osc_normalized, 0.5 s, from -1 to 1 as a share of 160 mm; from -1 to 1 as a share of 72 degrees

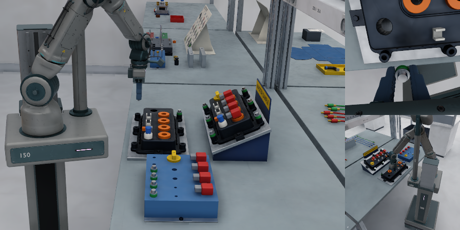R -93 388 136, 0 -1 -100, 97 -26 0, 20. Base. Camera 1747 -28 780, -89 27 -36, 28 96 3

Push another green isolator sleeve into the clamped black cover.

[-0.217, 0.026, -0.246, 0.000, 0.000, 0.000, 0.83, 0.000, 0.000, 0.000]
